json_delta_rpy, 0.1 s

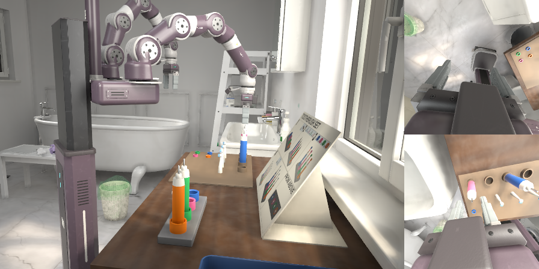R 561 -192 183, -1 0 -100, -67 -74 0, 43. L 424 283 318, 0 0 -100, 0 -100 0, 94. Base. Camera -372 -1203 370, 56 81 -19, 83 -56 3

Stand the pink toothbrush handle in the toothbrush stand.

{"right": {"position": {"x": 0.0, "y": 0.2, "z": -5.9}}}
